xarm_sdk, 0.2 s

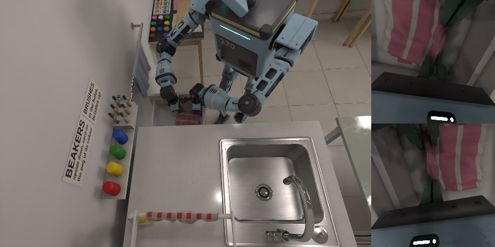R 447 -141 802, -15 19 -97, 75 66 1, 3. L 393 -68 802, 10 -11 -99, -75 -67 0, 16. Base. Camera 858 438 1975, -27 -37 -89, -66 75 -11
right.set_servo_cartesian([447.0, -141.1, 801.7, 179.6, -13.9, 131.4])
right.set_gripper_position(20)
left.set_servo_cartesian([392.6, -68.1, 802.4, -179.8, -8.4, -48.2])
left.set_gripper_position(125)
base.move(0.0, 0.0, 0.0)

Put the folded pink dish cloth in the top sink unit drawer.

right.set_gripper_position(128)
left.set_servo_cartesian([392.7, -68.0, 802.4, -179.9, -8.4, -48.2])
left.set_gripper_position(141)
